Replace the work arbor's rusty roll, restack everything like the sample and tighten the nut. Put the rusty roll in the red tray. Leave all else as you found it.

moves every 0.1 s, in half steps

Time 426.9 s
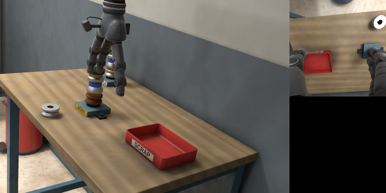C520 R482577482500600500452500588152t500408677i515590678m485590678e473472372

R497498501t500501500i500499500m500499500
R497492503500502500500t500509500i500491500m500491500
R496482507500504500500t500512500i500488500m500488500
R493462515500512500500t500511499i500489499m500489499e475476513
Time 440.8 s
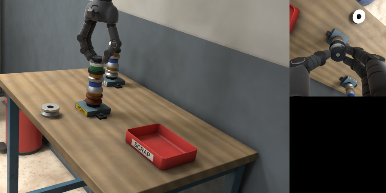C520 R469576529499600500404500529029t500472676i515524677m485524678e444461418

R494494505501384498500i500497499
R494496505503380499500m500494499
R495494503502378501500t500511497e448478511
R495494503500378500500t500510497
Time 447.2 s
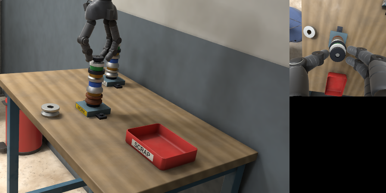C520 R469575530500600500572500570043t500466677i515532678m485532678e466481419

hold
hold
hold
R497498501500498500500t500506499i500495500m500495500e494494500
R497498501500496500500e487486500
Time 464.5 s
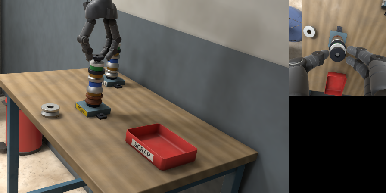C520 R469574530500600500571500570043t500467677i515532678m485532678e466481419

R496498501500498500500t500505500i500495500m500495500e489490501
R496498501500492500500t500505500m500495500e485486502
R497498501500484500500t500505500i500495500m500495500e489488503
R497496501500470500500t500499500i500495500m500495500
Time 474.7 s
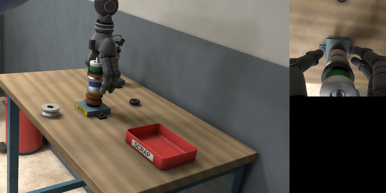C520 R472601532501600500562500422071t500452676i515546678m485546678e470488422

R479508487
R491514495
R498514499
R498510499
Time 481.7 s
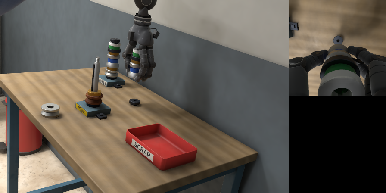C520 R502595556499600500562500422045t500466677i515533678m485534678e454498451

R512508508
R505500504
hold
R498492499
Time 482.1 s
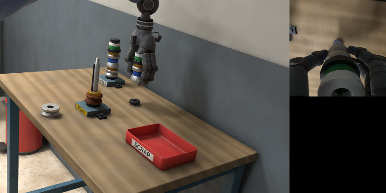C520 R504598557500600500562500422045t500466677i515533678m485534678e454501453

hold
hold
R496494499
R496500499
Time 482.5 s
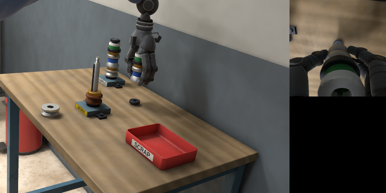C520 R504599557500600500562500422045t500466677i515533678m485534678e454501453

R499512497
R499522497
R498530499
R498536499
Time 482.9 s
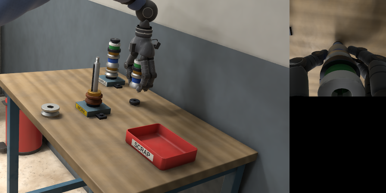C520 R504606558500600500562500422045t500466677i515533678m485534678e456503453

R497540497
R499538497
R498528499
R496522501
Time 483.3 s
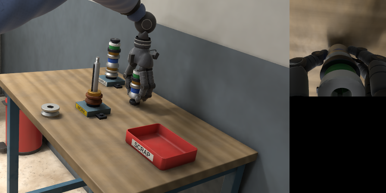C520 R505615557500600500562500422045t500466677i515533678m485534678e460508453

R496512499
R496504499
R499500497
R498500499
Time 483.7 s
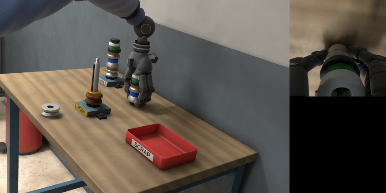C520 R504618557500600500562500422045t500466677i515533678m485534678e461510453

R498500499
R496502499
hold
R499502497
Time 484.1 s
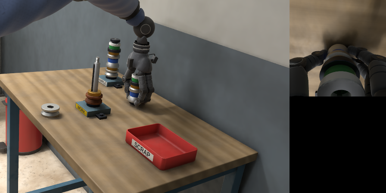C520 R504618557500600500562500422045t500466677i515533678m485533678e461510453

hold
hold
hold
R498508499t500516495i500487496m500488497
R498506499t500505499i500496499m500496499
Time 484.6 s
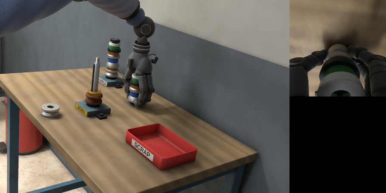C520 R504619557500600500562500422045t500466677i515533678m485533678e461510453

Rt500499500i500501500m500501500
R496504499t500498500i500502500m500502500
R496502499t500497500i500503500m500503500
Rt500496500i500504500m500504500
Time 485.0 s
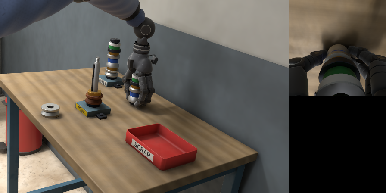C520 R504619557500600500562500422050t500463677i515535678m485536678e461511453

R496496499t500488500i500512500m500512500
R496494499t500490500m500510500
R490492493i500508500
R480492483
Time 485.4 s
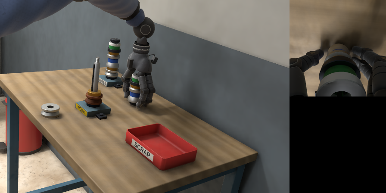C520 R504619557500600500562500422071t500452677i515546678m485546678e461510452

R469486473
R462482467499500502500
R456478465496500505500
R456478465493500508500
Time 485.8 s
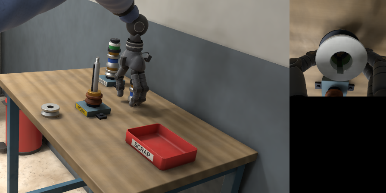C520 R497616551499600499562500422072t500452677i515547678m485546678e464504445

R456472467486500517500
R458466468480500523500
R455464469476500528500
R451464470476500528500
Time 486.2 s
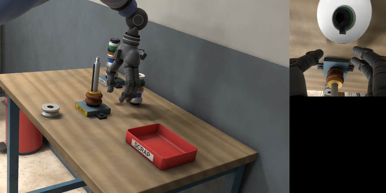C520 R487610543485598488562500422072t500452677i515547678m485546678e459501449

R449472467482500524500e447488542
R447484462487500515500e474482511
R447496456491500510500
R448506458
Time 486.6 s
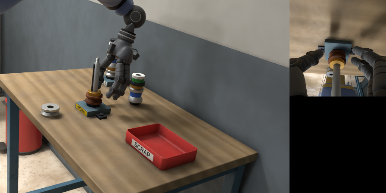C520 R476606535474594479562500422072t500452677i515547678m485546678e454496449

R460516466
R474522477
R483522488499500502500
R487520494
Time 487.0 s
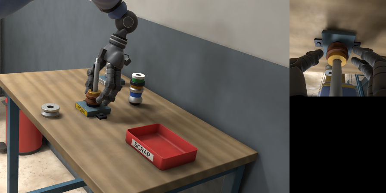C520 R470610530473594478562500422072t500452677i515547678m485546678e461496443

hold
R496502499
hold
hold
Rt500509500i500492500m500492500
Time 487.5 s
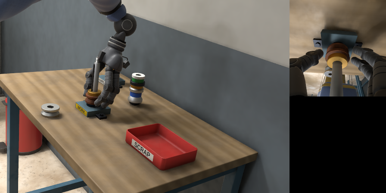C520 R470612530472593478562500422072t500452677i515547678m485546678e462497442

Rt500512500i500488500m500488500
Rt500512500i500488500m500488500
Rt500506500i500494500m500494500
Rt500503499i500499500m500499500
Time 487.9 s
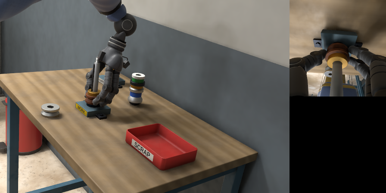C520 R470612530472593478562500422050t500462677i515536678m485535678e462497442

Rt500506498i500497499m500498499
Rt500510497i500494498m500495498
Rm500495499
Rt500511498i500492498m500494499
hold
Ri500492499m500494499
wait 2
R498492499
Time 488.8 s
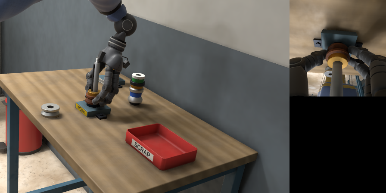C520 R470612530472593478562500422047t500464676i515535678m485533677e462497442

R498484499
R498472499
R498460499501500496500
R496452499504500495500
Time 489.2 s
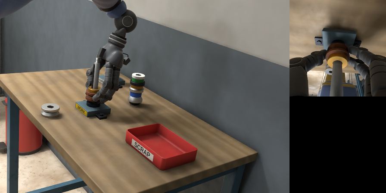C520 R470608530473594478562500422046t500465676i515535678m485533677e460495442

R497448497504500493500
R499454497507500492500
R496462499510500488500
R495462496514500483500
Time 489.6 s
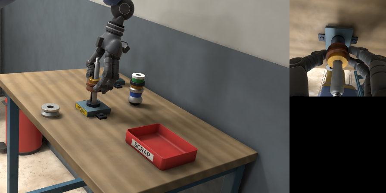C520 R470600530479596483562500422046t500465677i515534678m485533677e461488435

R495456496515500478500
R493450496517500478500
R493450496517500480500
R495456496514500483500
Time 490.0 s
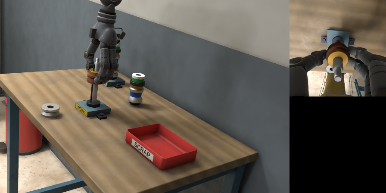C520 R469591530494600495562500422044t500465677i515531677m485533678e463481423

R494460498510500488500t500511497i500498499m500493498
R496458499506500494500
R496452499503500497500
R497450497
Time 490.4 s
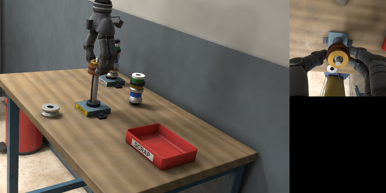C520 R469584530500600500562500422044t500465676i515531677m485533677e461476419

R497454497
R498462499
R498470499
R498474499
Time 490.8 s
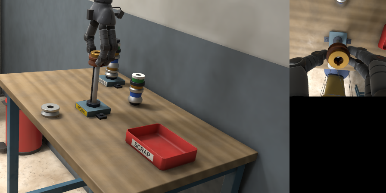C520 R469577529500600500562500422044t500466676i515532677m485533677e458473418

R498476499
R497472501
R497464501t500508498i500495499
R496458499
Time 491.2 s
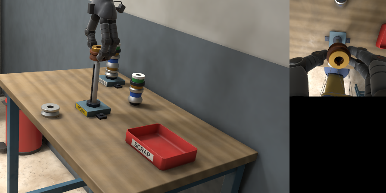C520 R469572529500600500562500422044t500466676i515532677m485534677e456470417

R499456496
R507464492
R516476484
R528488471
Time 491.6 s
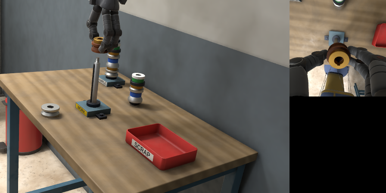C520 R471565527500600500562500422044t500466676i515532677m485534677e454467415

R539494458
R550500447
R556506442
R560516437500502500500
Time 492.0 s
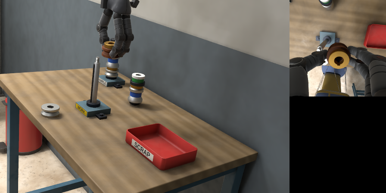C520 R482566517500600500562500422044t500466676i515532677m485534677e459467406

R560528435
R562536436
R562540438
R559540439
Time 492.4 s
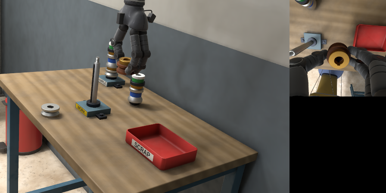C520 R494573505499600500562500421044t500466676i515532677m485534677e468471394

R557544438
R557546440
R557548440
R558546441
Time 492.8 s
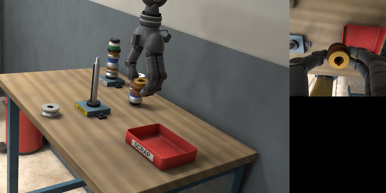C520 R508585490500600500562500421044t500466676i515532677m485534677e475476384

R557546440
R551544445499502497500
R547538450e524524472
R538530460e519520479
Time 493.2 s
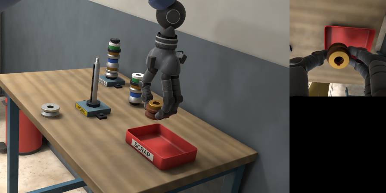C520 R520596478500600500561500421044t500466676i515532677m485534677e481482376

R529522467500500500500e516518484
R519514479e516520488
R512506487e518522491
R504498495
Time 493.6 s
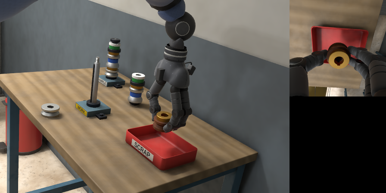C520 R526600473500600500561500421044t500466676i515532677m485534677e484485372

hold
hold
hold
hold
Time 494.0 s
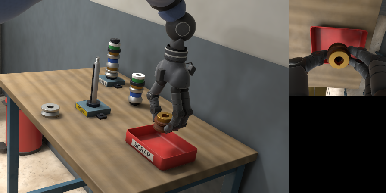C520 R526601473500600500561500421044t500466676i515532677m485534677e485486372

hold
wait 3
R497500503t500510498m500490498
R497508503i500494499
R497520501
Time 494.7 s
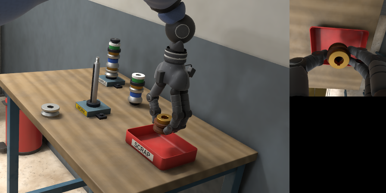C520 R526602473500600500561500421044t500467676i515532677m485534677e485486373

R496532499t500510497
R496542499
R497546501e529546501
R497540501e534554498
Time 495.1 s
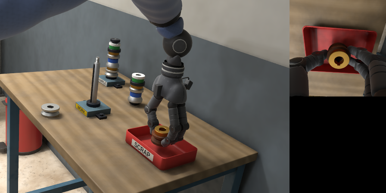C520 R526613473500600500561500421044t500467676i515532677m485534677e489492373

R498532499
R498518499
R496510501
R496506501
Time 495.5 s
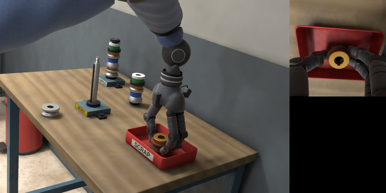C520 R526618473500600500561500421043t500467676i515532677m485534677e492498372

R497506501
hold
hold
hold
R498500499t500505499i500497500m500496499
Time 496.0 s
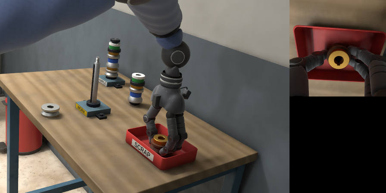C520 R526618473500600500561500421043t500467676i515532677m485533677e493498372

R498498499t500500501i500499500m500499500
Rt500499500i500502500m500502500
R496496501t500498500i500503500m500503500
Rt500497499i500505500m500504500
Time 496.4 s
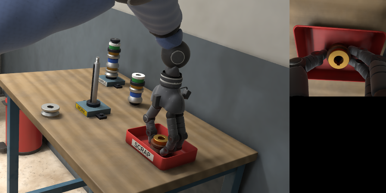C520 R526618473500600500561500421048t500464677i515534678m485535677e493498372

R497494501t500492499i500509500m500509500
R498486499t500489500i500511500m500511500
R497478501m500508500
R497462501m500504501
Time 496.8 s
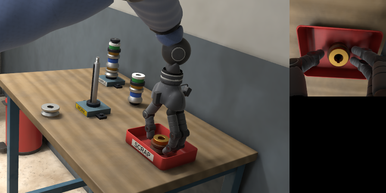C520 R526616473500600500561500421067t500455676i515544678m485544677e492497372

R496448501
R486446506
R469452513
R444466524500496500500
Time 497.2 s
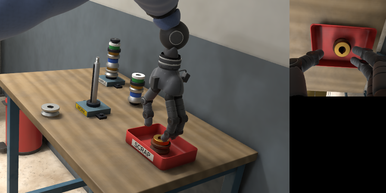C520 R522606475500600500561500421070t500453677i515545677m485545678e489492371

R422480534
R408488540498494499500
R400488544500494500500e488488532
R396488545500494500500e485486533
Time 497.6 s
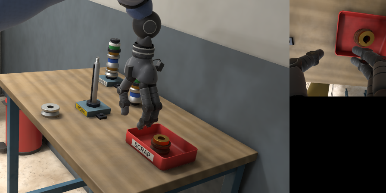C520 R502603483501600500564499424070t500453677i515545677m485545678e486489376

R396488543499494502500
R398490543499494502500
R398492543499494502500
R396492545501494503500
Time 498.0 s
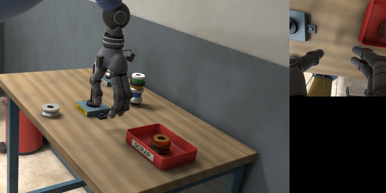C520 R481602492501600499568499426070t500453677i515545677m485545678e483486384

R396492545501494503500
R398494543500494500500e482492551
R398496545500494500500e478492556
R398498545499494502500e478496556
